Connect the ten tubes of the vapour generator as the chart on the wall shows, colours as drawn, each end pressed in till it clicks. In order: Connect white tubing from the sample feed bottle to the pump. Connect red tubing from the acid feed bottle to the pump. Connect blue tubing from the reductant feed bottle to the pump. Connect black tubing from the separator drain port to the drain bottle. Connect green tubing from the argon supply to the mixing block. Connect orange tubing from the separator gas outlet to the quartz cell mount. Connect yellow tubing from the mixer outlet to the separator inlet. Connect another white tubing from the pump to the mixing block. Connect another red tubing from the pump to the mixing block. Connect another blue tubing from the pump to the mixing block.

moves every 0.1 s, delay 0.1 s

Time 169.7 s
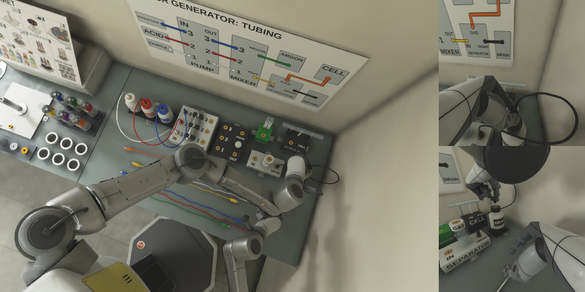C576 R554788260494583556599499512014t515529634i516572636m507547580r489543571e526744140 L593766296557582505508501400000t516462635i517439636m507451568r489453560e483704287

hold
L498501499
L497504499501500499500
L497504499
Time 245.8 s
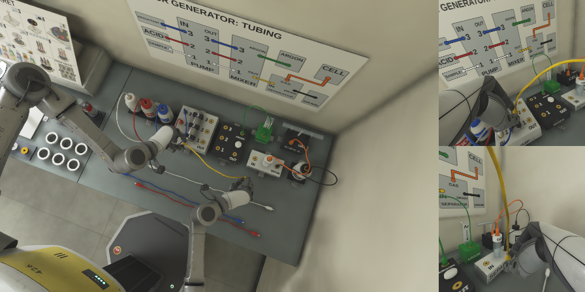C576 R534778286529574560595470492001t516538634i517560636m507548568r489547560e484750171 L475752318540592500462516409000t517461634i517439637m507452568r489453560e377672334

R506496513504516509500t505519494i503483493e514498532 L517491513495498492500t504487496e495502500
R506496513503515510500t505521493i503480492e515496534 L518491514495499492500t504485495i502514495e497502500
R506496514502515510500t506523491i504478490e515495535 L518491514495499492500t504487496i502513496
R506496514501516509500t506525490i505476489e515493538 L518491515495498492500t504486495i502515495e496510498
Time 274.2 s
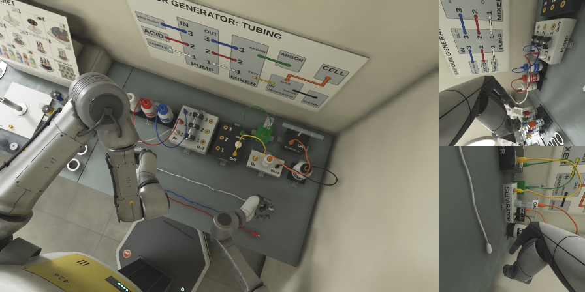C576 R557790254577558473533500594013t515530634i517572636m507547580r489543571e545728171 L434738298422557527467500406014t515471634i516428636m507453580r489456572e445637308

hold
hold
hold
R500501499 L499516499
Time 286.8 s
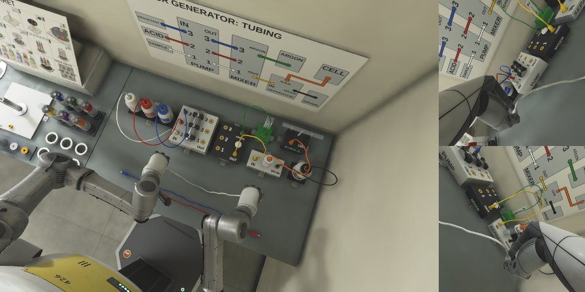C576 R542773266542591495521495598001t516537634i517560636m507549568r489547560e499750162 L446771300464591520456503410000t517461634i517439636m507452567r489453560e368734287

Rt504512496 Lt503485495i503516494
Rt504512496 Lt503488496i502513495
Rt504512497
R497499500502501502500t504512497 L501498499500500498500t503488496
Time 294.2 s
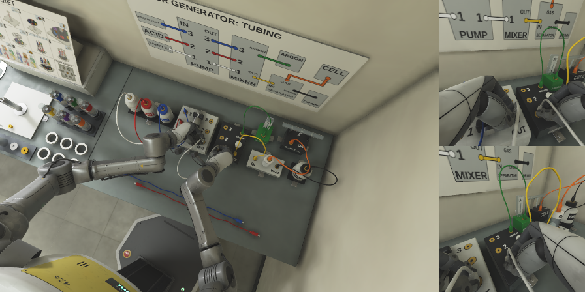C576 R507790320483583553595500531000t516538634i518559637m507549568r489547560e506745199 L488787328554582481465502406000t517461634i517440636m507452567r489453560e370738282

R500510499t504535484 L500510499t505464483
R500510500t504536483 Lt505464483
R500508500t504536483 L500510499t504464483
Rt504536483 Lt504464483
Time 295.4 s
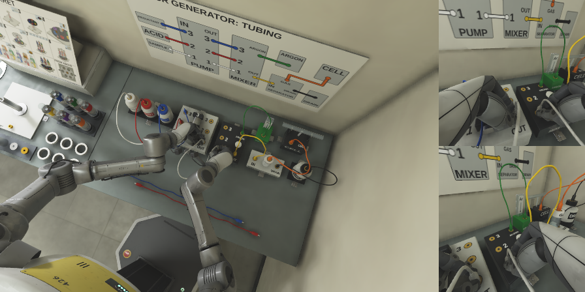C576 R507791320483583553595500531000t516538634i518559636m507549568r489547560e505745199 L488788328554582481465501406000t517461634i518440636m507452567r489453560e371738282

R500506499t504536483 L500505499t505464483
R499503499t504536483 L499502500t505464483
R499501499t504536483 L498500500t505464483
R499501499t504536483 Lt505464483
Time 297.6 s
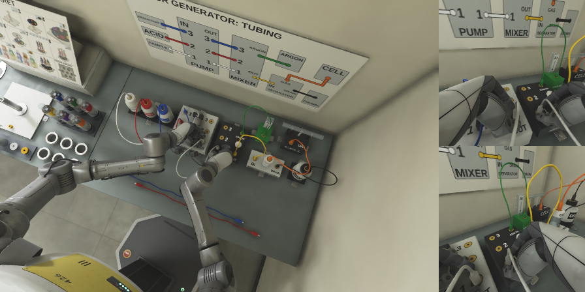C576 R506792320483583552595500531014t515529634i517572636m507547580r489544571e505745199 L488788328554582481465501406014t515471634i516428636m507453580r489456571e370738282

hold
hold
R502490493e506499497 L494490501
R504480488e515498492 L488480503
R504470485499500499500e517498491 L485469502501500501500
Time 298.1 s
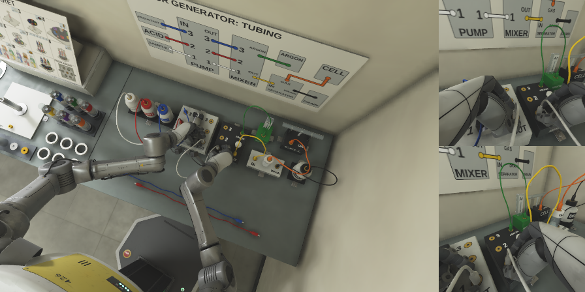C576 R507789318483583552595500531014t515529634i517572636m507547580r489544571e508745196 L487785329554582481465501406014t515471634i516428636m507453580r489456571e367736283

R505465483498499498500e515498492 L486461499501500502500t500499500i500503499
R505467482495497496500e515497493 L489455496501500504500t500499500i500502499
R506474480493496494500e515496495 L491454494502501505500t501494499i501508498m500500499r500500499
R509487476491495492500e516495493 L491459491503501507500t500499500i500500501m499500500r500501500
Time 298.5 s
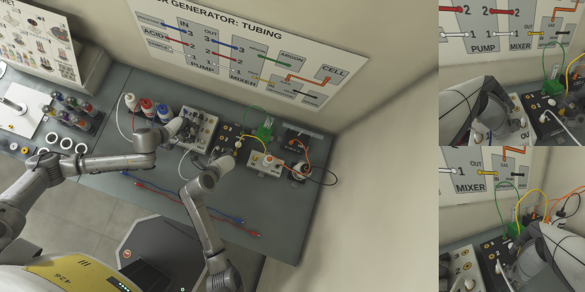C576 R509776311485587548594498533014t515529634i517572636m507547580r489544571e514744193 L481769329551584483466501406012t515470634i517431635m507453580r489456571e360730290

R510498473489493490500 L489464488503501509500t500499500i500500501
R510505472488493489500 L485475483504500512500t501490498i501508498m500500498r500500499
R510507471488493489500 L481484480506500515500t500500501i499500500m501500500r500500501
R509507472488494490500 L479491478506501516500t500501501i499498500r500500501e503491511
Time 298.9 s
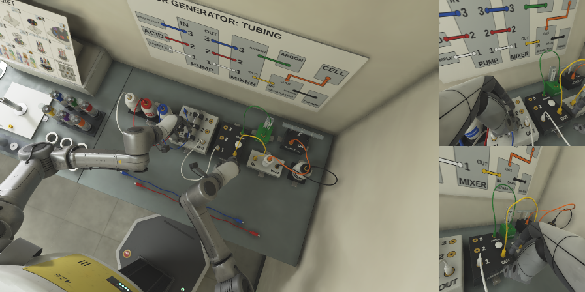C576 R514776299495594532590490543014t515529634i517572636m507547580r489544571e521742187 L474756323538592488466502406002t516463633i517436634m507453579r489457570e359726295

R508506473489494491500 L478495479506501517500m500500501e504492511
R508507473489494490500 L478497479506501517500e507495508
R509507473489494490500 L479498479506501517500t500501500e509498505
R509507474489494491500 L480499479506500516500e511499504
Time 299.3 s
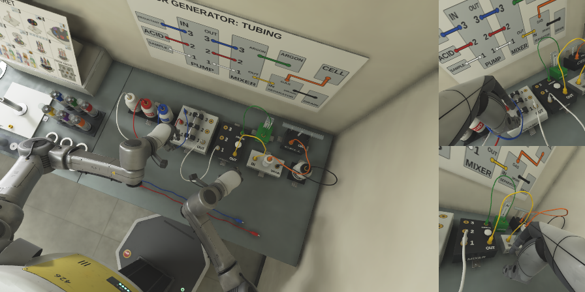C576 R518779287508598517583484553014t515529634i517572636m507547580r489544571e526741182 L464754315515599496464502407008t516467635i516432635m507453580r489457572e361724298

R508506476490494492500 L481499480505500515500
R504503485494496495500 L488499487503500510500
R501501495498499498500
L499500499
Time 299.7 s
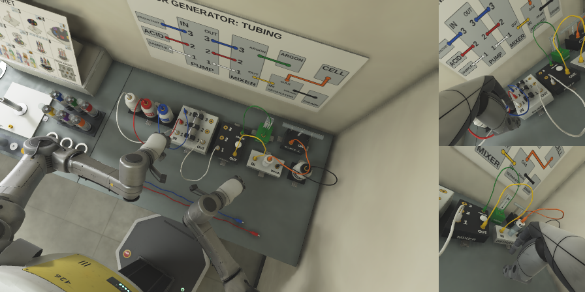C576 R521781278517598506578483561014t515529634i517572636m507547580r489544571e529739179 L457754309499600503464502407009t516467634i516432635m507453580r489457572e364724299

hold
hold
hold
hold
R501500497500499499500
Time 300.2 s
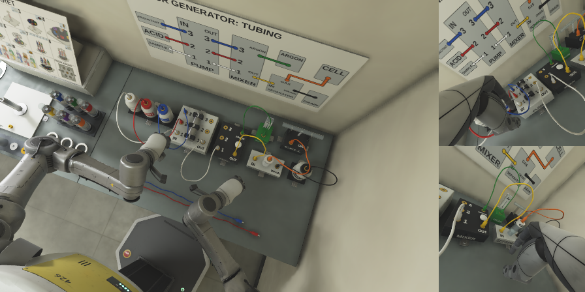C576 R522781279517598506578483561014t515529634i517572636m507547580r489544571e529739179 L457754309498600503464502407009t516467634i516432635m507453580r489457572e364724299

R504504491498498496500e497502493
R510510481494495492500e488508481
R515515469490492487500e478511468
R519519457486489482500e471512458
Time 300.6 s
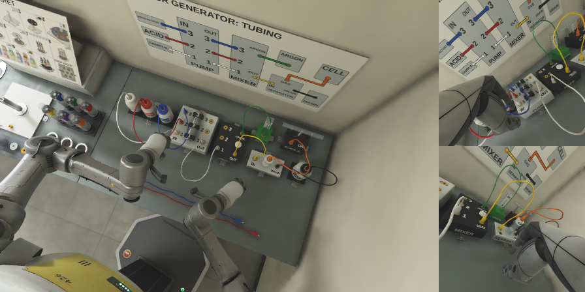C576 R525784273525597501573481566014t515529634i517572636m507547580r489544571e524742171 L457754309498600502464502407009t516467634i516432635m507453580r489457572e364724299

R521522446481488478500e465510451
R521521438477487476500e462507448
R519518435474487476500e461502449
R514515438474488478500e464499455
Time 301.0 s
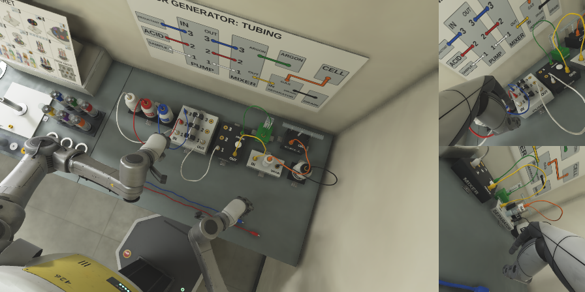C576 R536792248556581481552483584014t515529634i517572636m507547580r489544571e509745149 L457754309498600503464502407009t516467634i516432635m507453580r489457572e364724299

R509511448477490482500e471497465
R505506464483493488500e480497477
R503502482491497494500e489498489
R501501494
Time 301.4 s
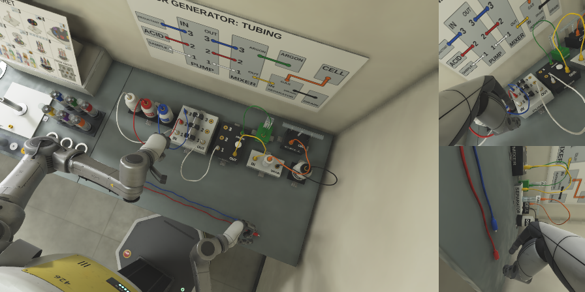C576 R540796229575558469538500592014t515529634i517572636m507547580r489544571e500743137 L457754309498600503464502407009t516467634i516432635m507453580r489457572e364724299

hold
R499500500500500500500
R499499499
hold
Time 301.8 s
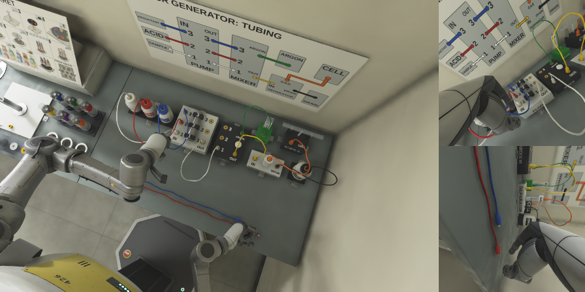C576 R541796228576557469538500592014t515529634i517572636m507547580r489544571e499743137 L457754309498600503464502407009t516467634i516432635m507453580r489457572e364724299

L499501498502501501500e501504496
L498504496504503502500e501512487
L496507493506504504500e501522475
L492509490509503506500e502529463
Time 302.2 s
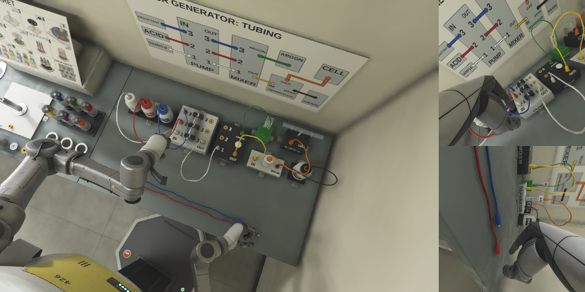C576 R540796228576557469538500592014t515529634i517572636m507547580r489544571e499744137 L457755308496600506461504408009t516467634i516432635m507453580r489457572e364729293

L488510486512503508500e502533451
L482511483513502512500e502535440
L475510479514501516500e503534431
L469508475513499520500e503529426
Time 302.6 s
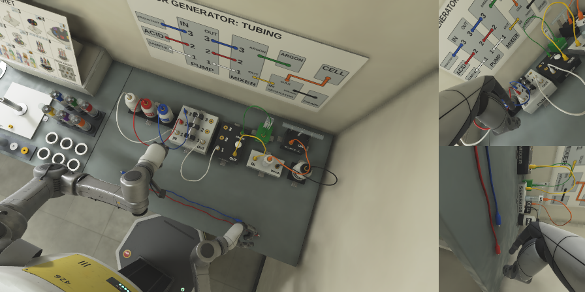C576 R540796228576557469538500592014t515529634i517572636m507547580r489544571e499744137 L450759303482596523456513411009t516467634i516432635m507453580r489457572e365744268

L464504472512497523500e505523423
L461500468510495525500e506516423
L461497466507494526500e508509427
L465494467504494526500e509503435
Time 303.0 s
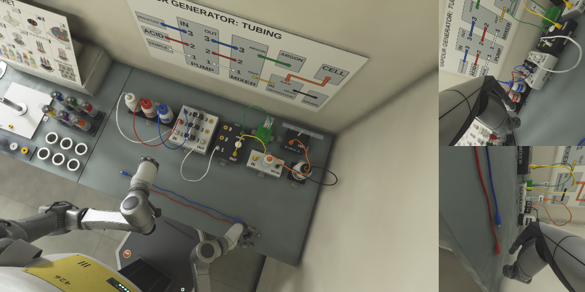C576 R541796228576557469538500592014t515529634i517572636m507547580r489544571e499744137 L433760291451580535456512411009t516467634i516432635m507453580r489457572e367751236

L471492471502494523500e509499447
L478493476501495519500e508498460
L485495484500497513500e506498474
L492497492500498506500e503499487
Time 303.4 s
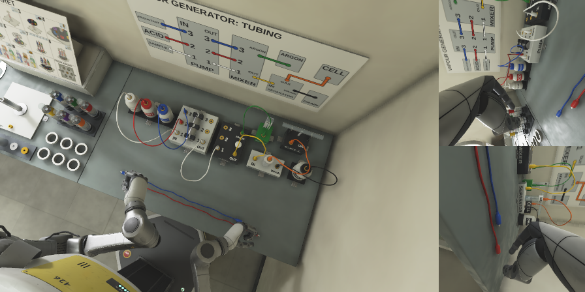C576 R541796228576557469538500592014t515529634i517572636m507547580r489544571e499744137 L421756280427560533460501408009t516467634i516432635m507453580r489457572e370750218

L497499497500499502500
L499499500
hold
hold
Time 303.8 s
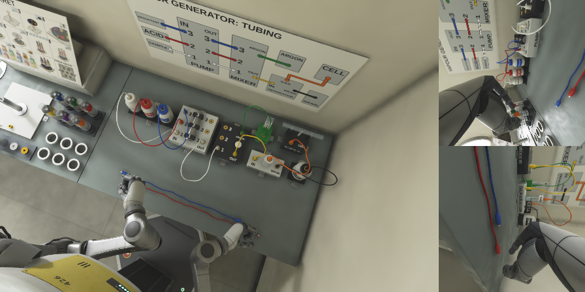C576 R541796228576557469538500592014t515529634i517572636m507547580r489544571e499744137 L420755278424557532461500408009t516467634i516432635m507453580r489457572e370750217

hold
hold
L498500500
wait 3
L499518499e498497483
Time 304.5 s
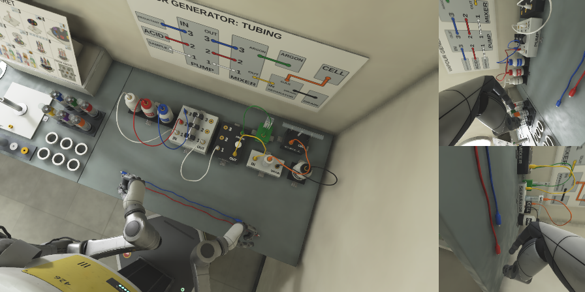C576 R541796228576557469538500592014t515529634i517572636m507547580r489544571e499744137 L420756279424557532461500408009t516467634i516432635m507453580r489457572e370750217

L499537499e494496479
L498548499e491497490
L498552499e490499499
R498499500 L499553500e492500508
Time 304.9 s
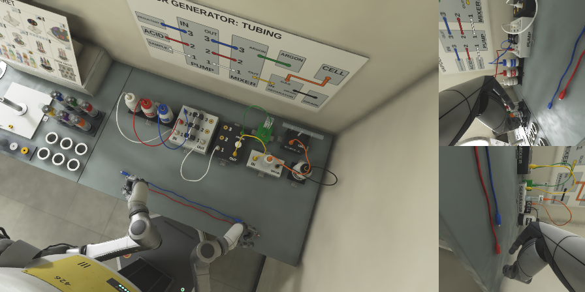C576 R541796228576557469538500592014t515529634i517572636m507547580r489544571e499744137 L420772278424557531462500408009t516467634i516432635m507453580r489457572e368749212

L499551500e495501510
R499499500 L499544500e498501507
L499535499
L499519499
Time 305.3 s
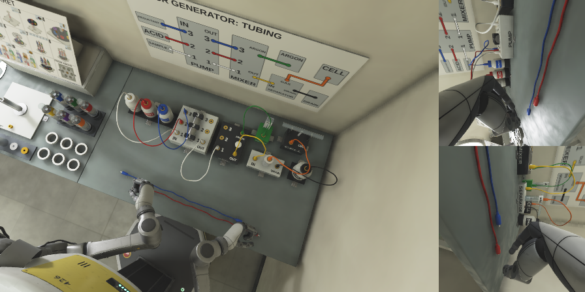C576 R540796228576557469538500592014t515529634i517572636m507547580r489544571e499744137 L420793279424556532462500408009t516467634i516432635m507453580r489457572e367749215

hold
L499500500
hold
hold
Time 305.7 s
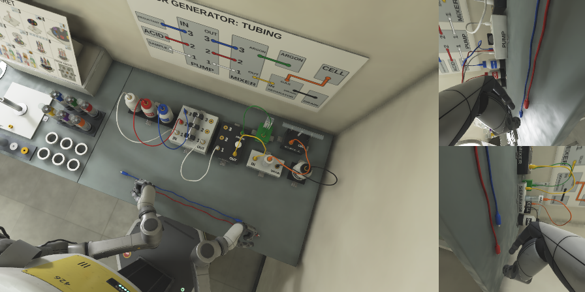C576 R540796228576557469538500592014t515529634i517572636m507547580r489544571e499744137 L420796279424557532461500408009t516467634i516432635m507453580r489457572e367749215

hold
R499499500
hold
R498499500
hold
R499499500
hold
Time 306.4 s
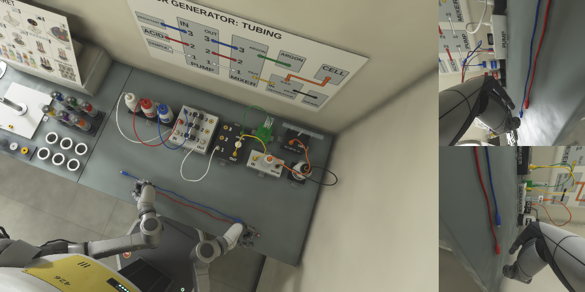C576 R540796228576557469538500592014t515529634i517572636m507547580r489544571e499744138 L420796279424557532461500408009t516467634i516432635m507453580r489457572e367749215

R500505500 L500505500
R501514500 L501515502
R501517501 L501518502500499500500
R500513501 L500514501
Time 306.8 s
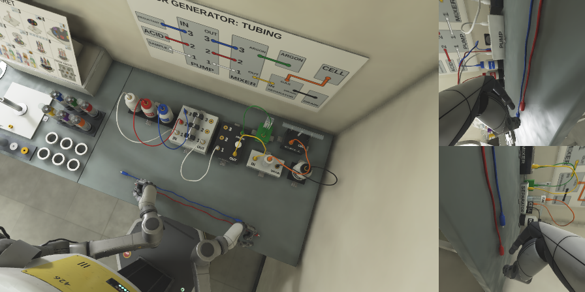C576 R541800228576557469538500592014t515529634i517572636m507547580r489544571e499744139 L420801279424557531462500407009t516467634i516432635m507453580r489457572e369750216

R499507499 L499507498
R497502496 L497502496
R497500495 L497500496
R499500498
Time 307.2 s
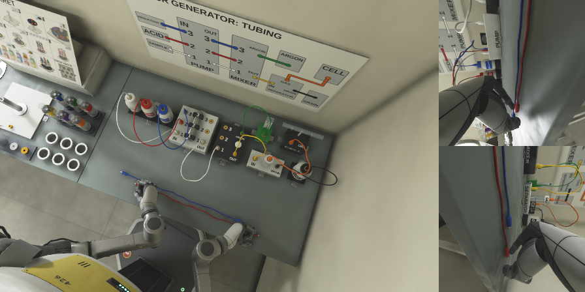C576 R540802228576557469538500592014t515529634i517572636m507547580r489544571e499744139 L420803278424557531462500407009t516467634i516431635m507453580r489457572e369750216

R500498501 L500499500
R500494501i499499499 L500495501
R501494505i499499499 L501495504
R502500512 L503499508
